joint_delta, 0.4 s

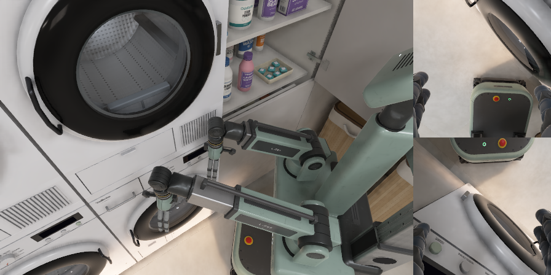R joints -14 112 2 0 -112 -76, 429 -73 28, 0 0 -100, 0 100 0, 126, tips 0 -75 146, 12 74 147, -12 74 147. L joints 0 107 116 0 -107 90, 562 171 27, 0 0 -100, 0 -100 0, 126, tips 0 75 145, 12 -74 147, -12 -74 147. Torso joints 357. Camera 334 535 959, 13 -62 -77, -98 -20 -1

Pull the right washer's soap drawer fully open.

R500505501500495500500 L500504501500496500500 T485
